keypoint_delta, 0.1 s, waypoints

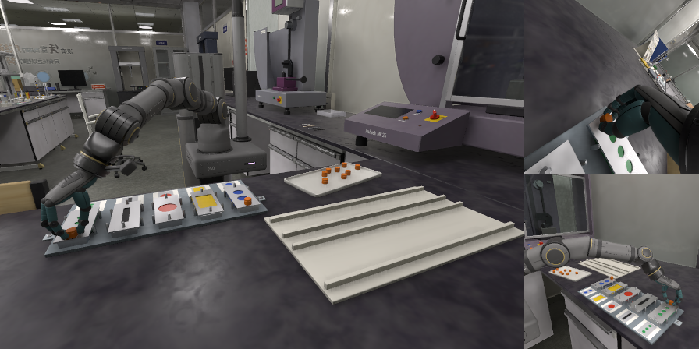R -366 275 448, -5 100 -5, -74 -7 -67, 12, tips 13 27 105, 18 52 106, 4 51 105. Base. Camera 1112, 0 35 94, 100 1 0

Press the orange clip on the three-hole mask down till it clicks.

R500497500490500491509501507t502515494i499487495m500494498 B500499500
